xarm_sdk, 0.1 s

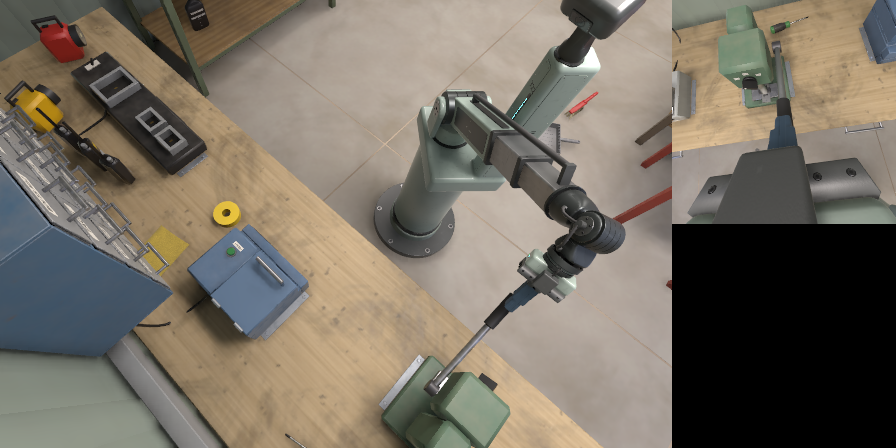R 137 723 1230, 44 45 -78, 71 -70 0, 0. Camera 541 856 2008, -3 -39 -92, -100 2 3
arm.set_servo_cartesian([136.7, 722.6, 1229.8, -179.9, -38.7, 45.4])
arm.set_gripper_position(0)

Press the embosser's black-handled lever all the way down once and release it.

arm.set_servo_cartesian([151.5, 738.2, 1265.9, -179.9, -38.1, 45.4])
arm.set_gripper_position(1)
